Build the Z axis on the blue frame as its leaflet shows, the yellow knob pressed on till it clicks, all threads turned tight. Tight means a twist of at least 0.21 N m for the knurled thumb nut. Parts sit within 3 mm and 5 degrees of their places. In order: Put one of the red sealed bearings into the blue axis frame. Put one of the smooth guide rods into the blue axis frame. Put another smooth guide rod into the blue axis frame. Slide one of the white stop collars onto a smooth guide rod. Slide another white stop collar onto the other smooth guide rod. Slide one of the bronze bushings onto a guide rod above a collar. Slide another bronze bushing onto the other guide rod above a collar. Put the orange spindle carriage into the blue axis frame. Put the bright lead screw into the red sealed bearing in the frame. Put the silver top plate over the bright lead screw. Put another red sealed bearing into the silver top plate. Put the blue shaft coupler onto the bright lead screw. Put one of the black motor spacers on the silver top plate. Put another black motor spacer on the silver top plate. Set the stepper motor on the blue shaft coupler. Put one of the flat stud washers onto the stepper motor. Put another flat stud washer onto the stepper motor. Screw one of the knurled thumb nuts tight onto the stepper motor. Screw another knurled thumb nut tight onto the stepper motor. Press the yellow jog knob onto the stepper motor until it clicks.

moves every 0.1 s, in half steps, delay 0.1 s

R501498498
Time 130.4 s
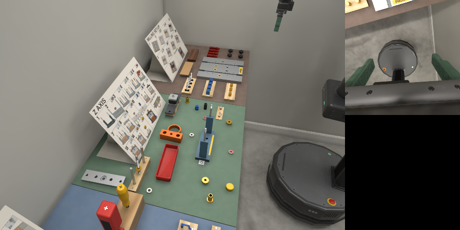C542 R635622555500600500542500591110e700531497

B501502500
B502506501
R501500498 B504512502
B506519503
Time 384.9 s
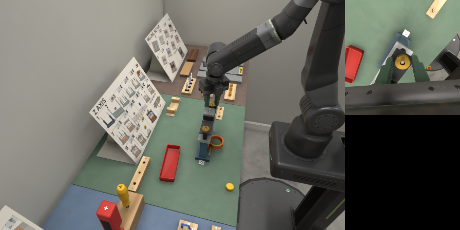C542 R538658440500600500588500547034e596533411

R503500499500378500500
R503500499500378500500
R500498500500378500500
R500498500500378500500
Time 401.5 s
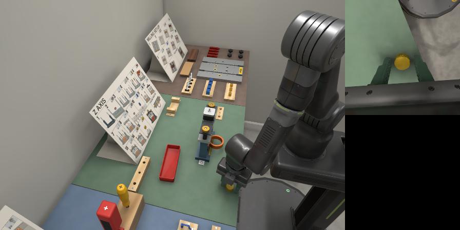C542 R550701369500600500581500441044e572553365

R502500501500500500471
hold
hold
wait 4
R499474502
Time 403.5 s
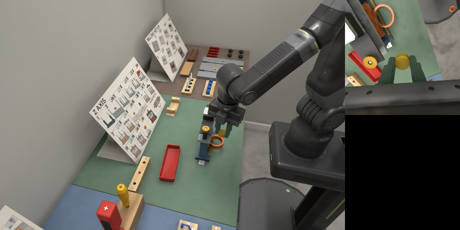C542 R541653398500600499581500441027e607531399

R471442585
R472452588
R473466584
R482492560
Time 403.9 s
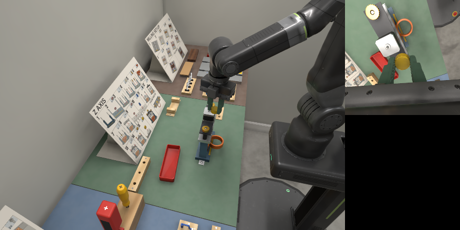C542 R535641416500600499581500441027e610530404

R489514532
R495516513
R498508504
hold
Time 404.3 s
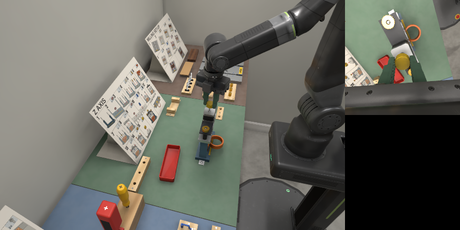C542 R533643423500600500581500441027e606530405

hold
R503506499
R503512499
R500516500
R500518500
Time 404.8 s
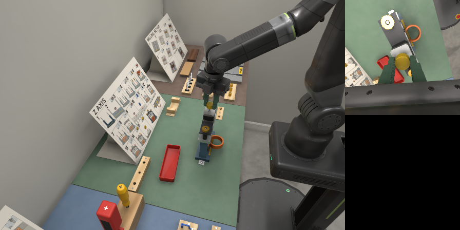C542 R533644422500600500581500441027e606531405

R502518501
R502514501
hold
hold
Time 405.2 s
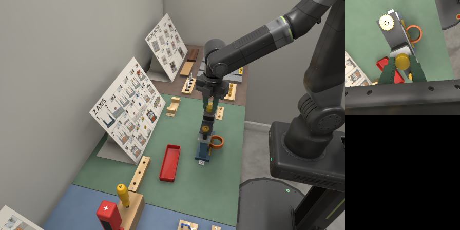C542 R533648422500600500581500441027e603531405

hold
R500506500
R500510500
R500514500
R500518500
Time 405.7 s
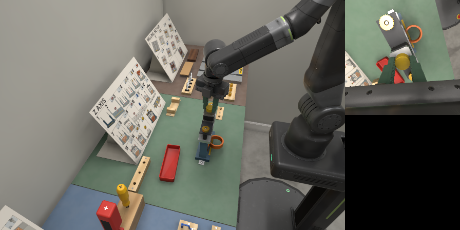C542 R533648422500600500581500441027e603531405

hold
hold
R502510501
R502506501
R502500501
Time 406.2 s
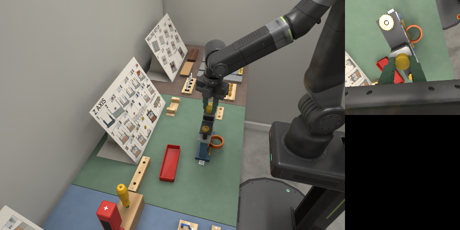C542 R533648422500600500581500442027e603531405

R502494501
hold
hold
R502494501500500500510
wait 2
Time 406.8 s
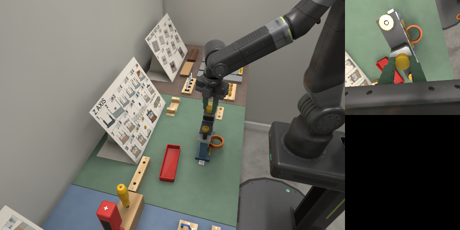C542 R533648422500600500581500442027e603531405

hold
hold
hold
R500490500500500500523
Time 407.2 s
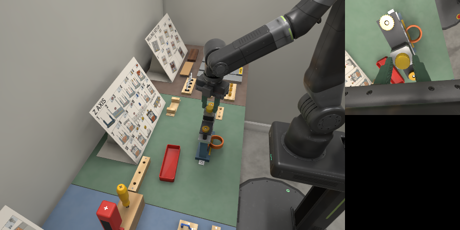C542 R533647423500600500581500441037e603531405

R503478499
R503460499
R507448499
R519440495
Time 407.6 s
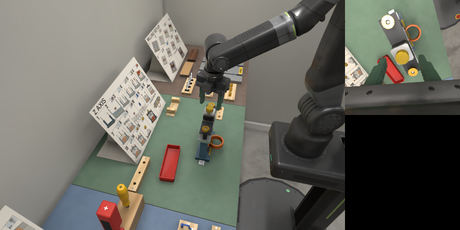C542 R533641422500600500581500441060e606530405

R536438491
R551442487
R561450484
R551462487
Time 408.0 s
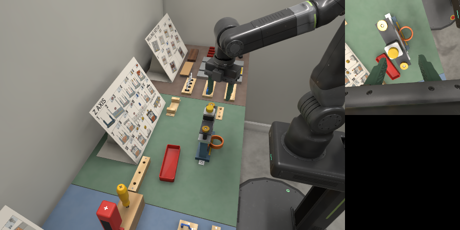C542 R541629420500600500581500441060e620529405

R534476490
R515490495
hold
R500500500
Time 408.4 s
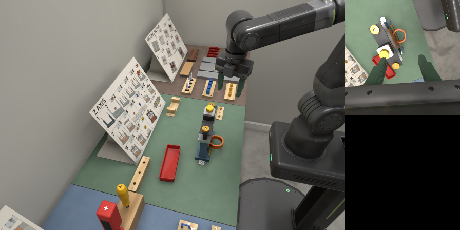C542 R548624418500600500581500441060e631528405

hold
hold
hold
hold
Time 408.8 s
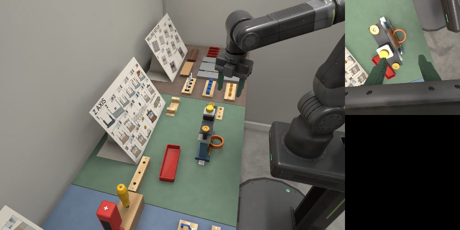C542 R548624418500600500581500441060e631528405

hold
hold
hold
hold
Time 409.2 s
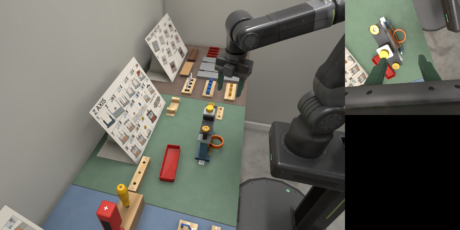C542 R548624418500600500581500442060e631528405

done
